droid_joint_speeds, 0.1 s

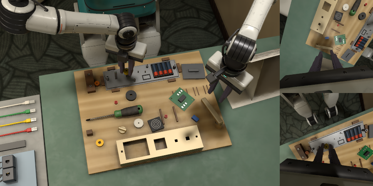R joints 107 17 -111 114 -81 69 -58, 350 -33 862, 0 0 -100, 50 87 0, 21. L joints 108 36 -107 78 -74 87 -17, 544 230 949, 0 0 -100, -83 -56 0, 34. Torso joints 321. Base. Camera 957 -140 1904, -43 12 -89, 21 98 3

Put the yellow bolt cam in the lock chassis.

[-0.08, -0.02, -0.07, -0.01, -0.10, -0.06, 0.03, 0.91, 0.00, 0.00, 0.00, -0.01, 0.00, 0.00, 0.00, 0.73, 0.000, 0.000, 0.000, 0.00]
